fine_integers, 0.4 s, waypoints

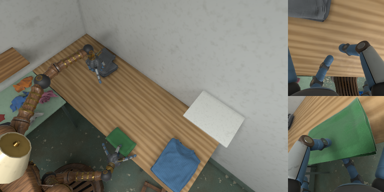R 564 -171 815, 82 33 -48, -44 -18 -88, 41, tips 0 -29 179, 146 0 158, 0 31 179, -145 0 158. L 918 418 1051, 12 -8 -99, 80 -58 14, 28, tips 0 24 179, 146 0 157, 0 -23 178, -146 0 158. Base. Camera 303 -538 2520, 41 28 -87, 65 -76 6
56409,-17095,81477,-17862,12012,-7208,4082,0,-2910,17885,14557,12,15766,-28,3132,17868,-14550,6,15772,91815,41818,105127,26824,13750,1046,2750,0,2366,17871,14640,0,15716,-6,-2344,17843,-14553,-10,15790,0,0,0

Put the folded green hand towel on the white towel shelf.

56308,-17143,81291,-17814,11964,-7228,2669,0,-2099,17886,14584,12,15742,-48,2529,17877,-14577,6,15748,91827,41849,105118,26822,13749,1047,2782,0,2442,17843,14676,0,15738,-5,-2354,17840,-14560,-11,15783,14,1,3
